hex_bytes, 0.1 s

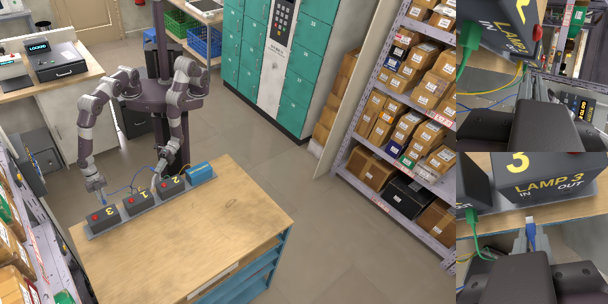R -563 1305 945, 31 86 -41, -81 1 -59, 15. L -309 1251 1110, -37 26 -89, -17 -96 -20, 7. Base. Camera 1358, 4 70 71, 100 -5 0

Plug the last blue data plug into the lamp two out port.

8077F77FF800800800FFF800800800800800800FEB800800800
